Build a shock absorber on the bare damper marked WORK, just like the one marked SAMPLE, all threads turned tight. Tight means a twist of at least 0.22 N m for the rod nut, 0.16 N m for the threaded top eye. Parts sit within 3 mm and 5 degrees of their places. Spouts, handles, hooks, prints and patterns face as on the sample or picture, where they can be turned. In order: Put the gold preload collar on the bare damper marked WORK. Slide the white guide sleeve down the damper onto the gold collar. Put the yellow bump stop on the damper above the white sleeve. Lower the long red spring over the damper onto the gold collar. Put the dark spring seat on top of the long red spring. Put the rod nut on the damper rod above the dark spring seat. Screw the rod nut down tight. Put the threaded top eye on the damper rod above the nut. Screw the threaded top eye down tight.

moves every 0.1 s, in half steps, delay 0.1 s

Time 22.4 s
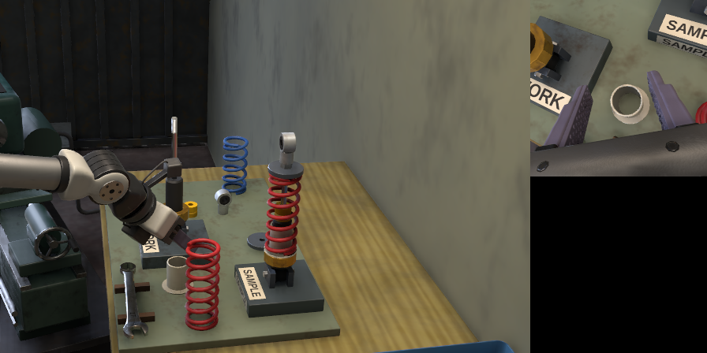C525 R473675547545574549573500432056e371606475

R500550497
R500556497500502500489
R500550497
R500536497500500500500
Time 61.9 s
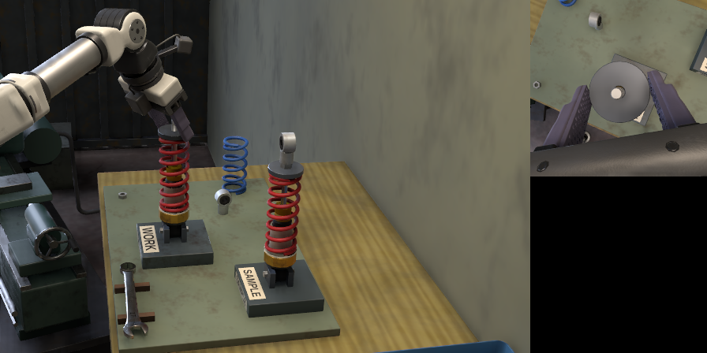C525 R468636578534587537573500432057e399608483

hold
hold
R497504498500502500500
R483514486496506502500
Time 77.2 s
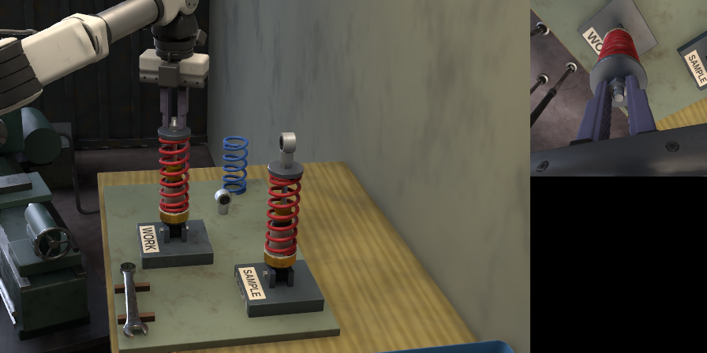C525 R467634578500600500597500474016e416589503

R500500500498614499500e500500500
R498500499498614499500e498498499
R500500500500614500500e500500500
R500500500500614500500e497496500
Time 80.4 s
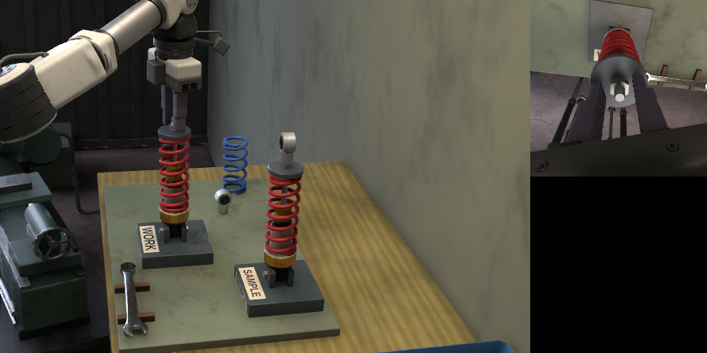C525 R467634578500600500564500423028e420597503

R500500500500386500500e502502501
R500500500500386500500e498498499
R500500500500386500500e500500500
R500500500499386502500e503506500
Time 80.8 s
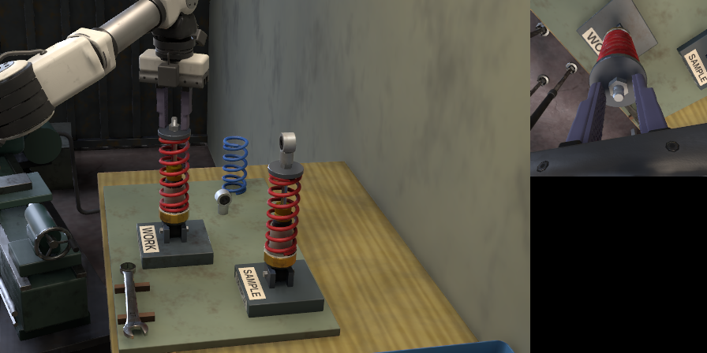C525 R467634578500600500600500493028e420597502

R500500500499386502500e500500500
R500500500500386503500
R500500500502388501500e498498499
R500500500500386500500e498500499
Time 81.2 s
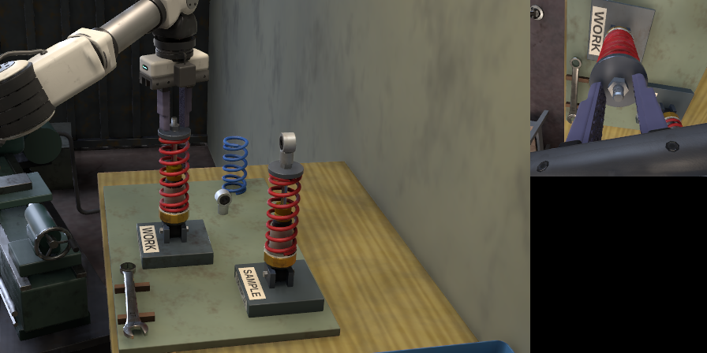C525 R467634577500600500574500567028e420598502

R500500500500386500500e493486499
R499500502500386500500
R500500500500394500500e503506500
R500502500500430500500
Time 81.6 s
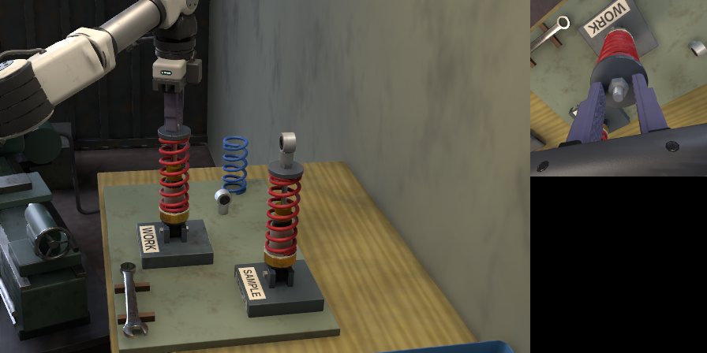C525 R467634578500600500504500600028e420597502

Re497492500
hold
R500498500500500500481
hold
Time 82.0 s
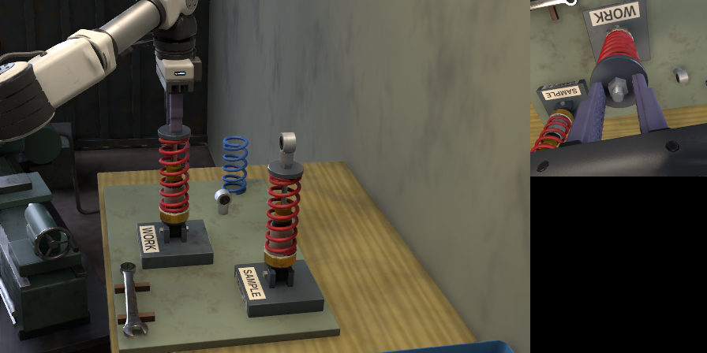C525 R467634578500600500473500596028e420597502

R500500500
hold
hold
hold
hold
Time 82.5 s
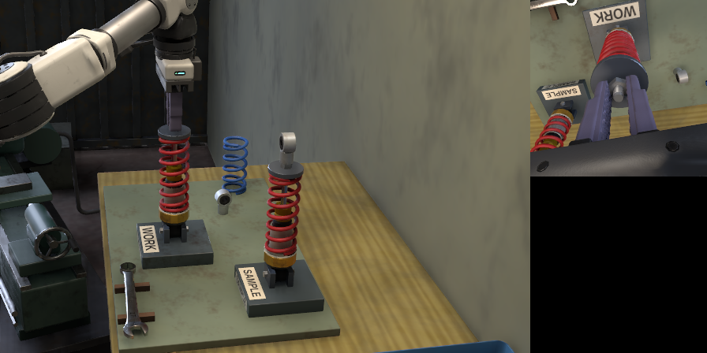C525 R467634577500600500473500596016e420597502

hold
R500500500500546500500
R500500500500590500500
R500500500500612500500
R500500500500612500500
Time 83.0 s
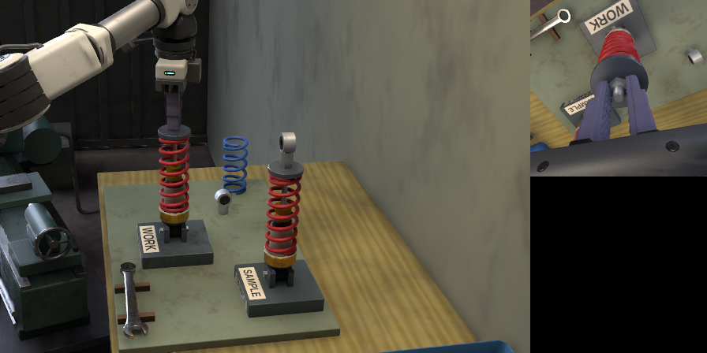C525 R467634577500600500512500599016e419594502

R500500500500614500500e486470505
R500500500500614500500e492482504
R500500500500614500500e499496502
R500500500500614500500e500498500
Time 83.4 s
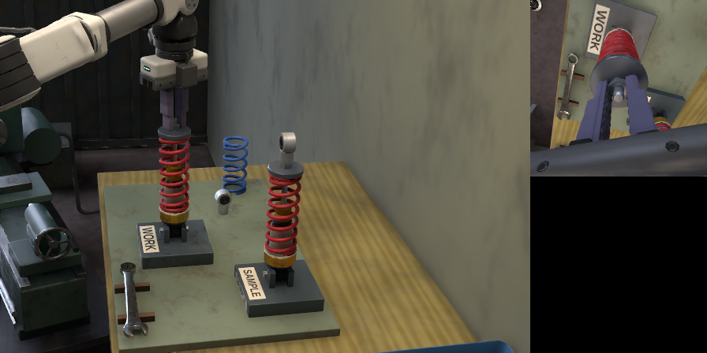C525 R467634578500600500580500560016e416588503

R500500500498614499500e504508498
R500500500498614499500e500500500
R500500500500614500500e503506500
R500500500500614500500e497494500
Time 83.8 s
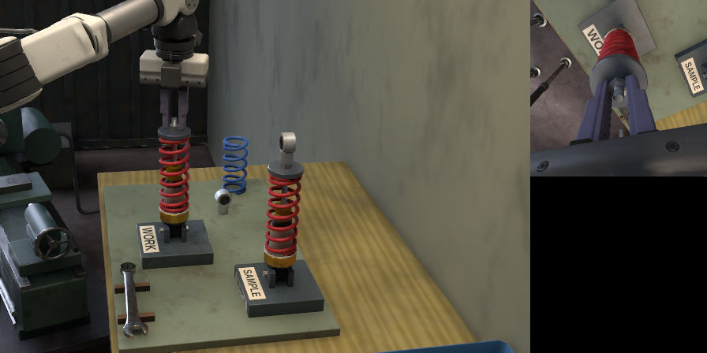C525 R467634578500600500599500484016e416589503

R500500500500614500500e501504498
R500500500498614499500e497494500
R500500500498614499500e500504497
R500500500498614499500e496494499
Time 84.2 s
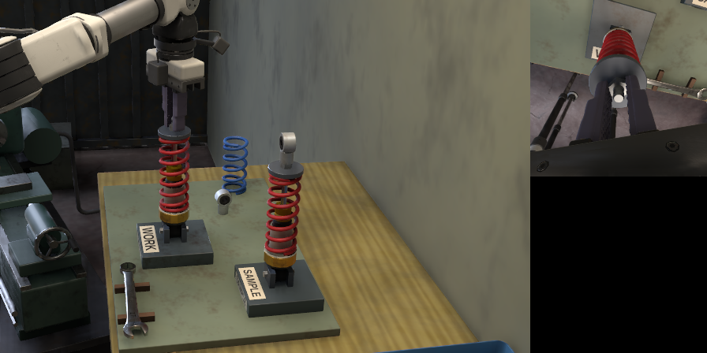C525 R467634577500600500557500418016e416589503

R500500500498614499500e500502500
R500500500498614499500e498500499
R500500500500614500500e501504498
R500500500500614500500e498498499
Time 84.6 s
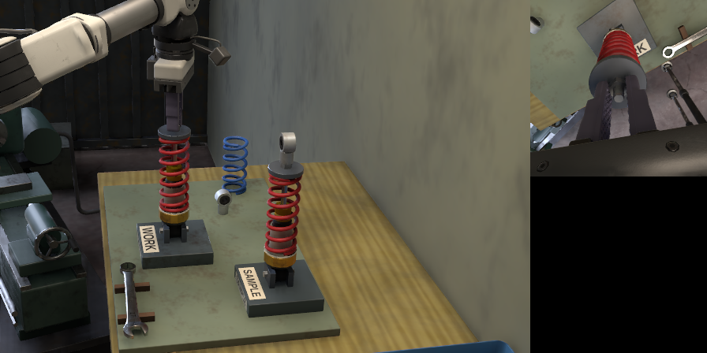C525 R467634577500600500480500402016e416589503

R500500500498614499500e501502498
R500500500498614499500e498498499
R500500500498614499500e500500500
R500500500500614500500
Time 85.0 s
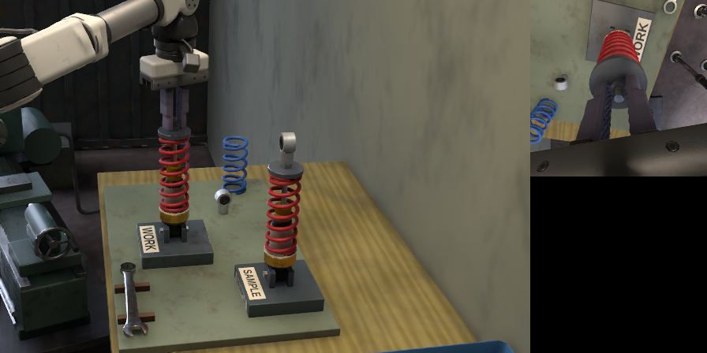C525 R467634577500600500415500447016e416589503

R500500500500614500500e488478503
R500500500498606499512e496492499
R500500500498570499500
hold
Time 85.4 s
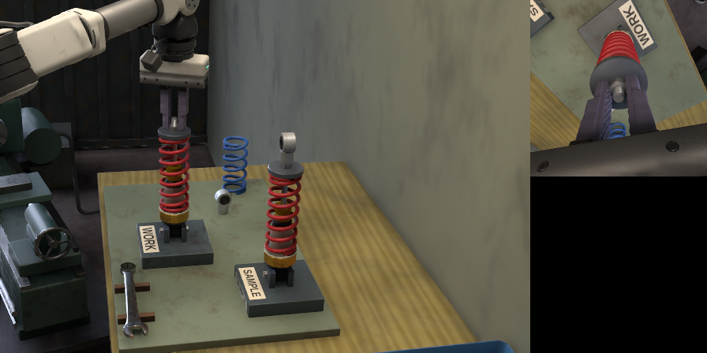C525 R467634577500600500402500519016e415586503

hold
R499500502500492500500
R500500500500456500500
R500500500500414500500e516540492
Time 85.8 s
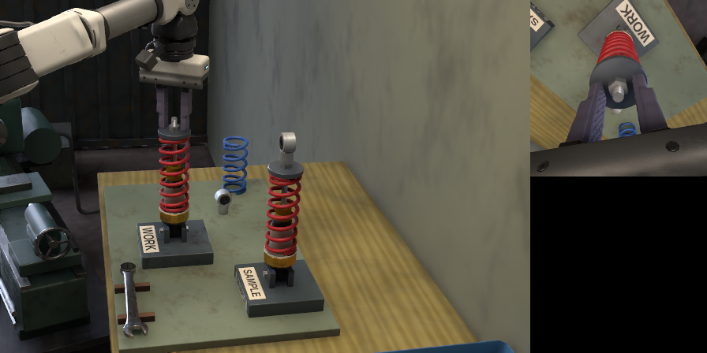C525 R467634578500600499402500520028e415586504

R500500500502390501500
R500502500502386501500
R500500500500386500500
R500500500500386500500e507514501
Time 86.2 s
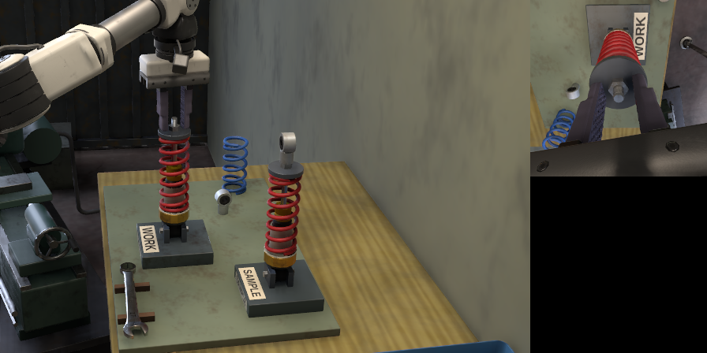C525 R467634577500600500415500448028e419594502

R500500500500386500500
R500500500500386500500e500500500
R500500500500386500500e500500500
R500500500500386500500e497492500
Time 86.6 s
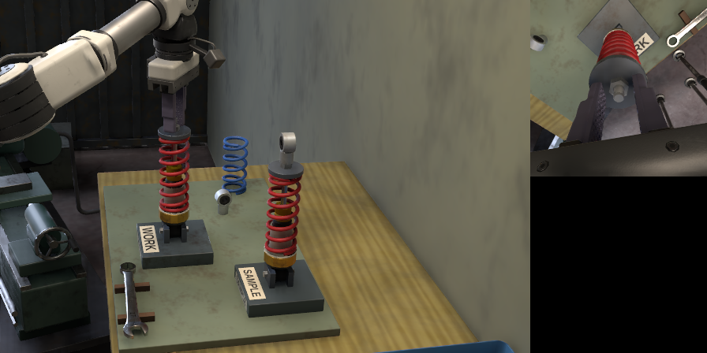C525 R467634577500600500479500402028e420598502

R500500500500386500500e500498500
R500500500500386500500e502502501
R500500500500386500500e500500500
R500500500500386500500e502502501
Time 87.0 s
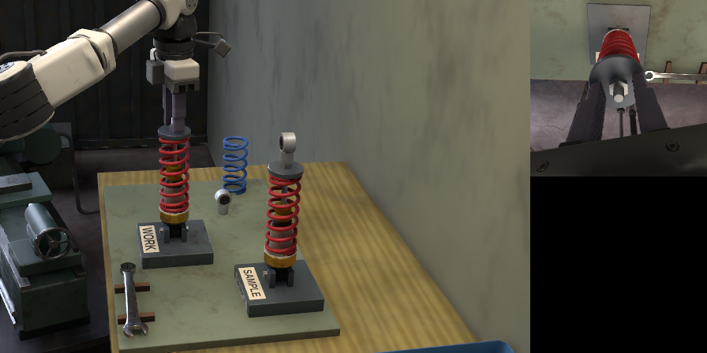C525 R467634578500600500556500417028e420597502

R500500500500388500500e497494500
R500500500499386502500
R500500500499386502500e499494502
R500500500500386500500
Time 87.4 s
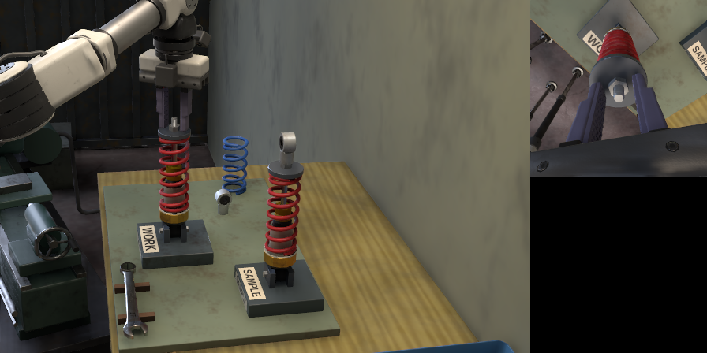C525 R467634578500600500599500483028e420597502

R500500500500386500500e498498499
R500500500502386501500e500502500
R500500500499386502500e497492500
R500500500500386500500e500500500
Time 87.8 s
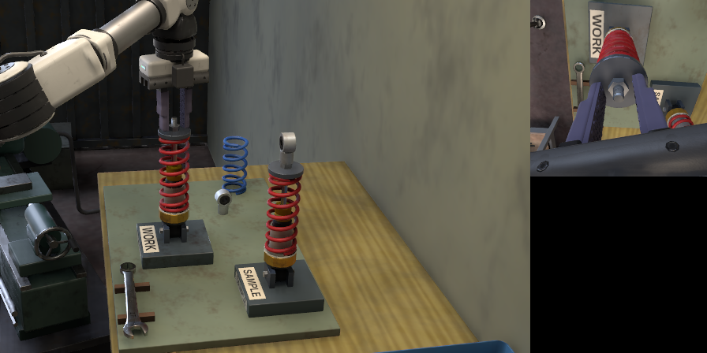C525 R467634577500600500581500559028e420597502

R500500500500386500500e503506500
R500500500500386500500e500500500
R500500500499386502500e498498499
R500500500499394502500e496488502
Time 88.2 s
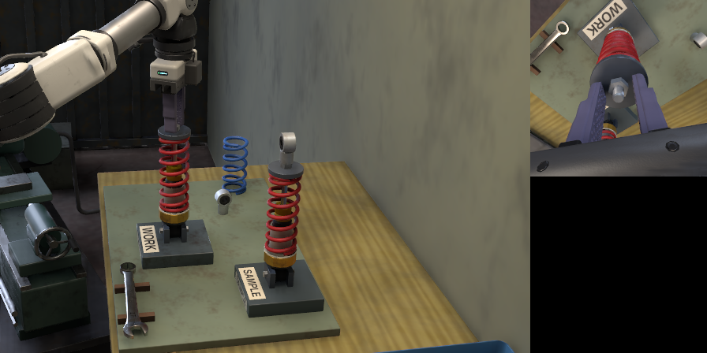C525 R467634578501600500513500599028e420598502

R500500500500432500500
R500500500500472500500
hold
R500500500500500500481
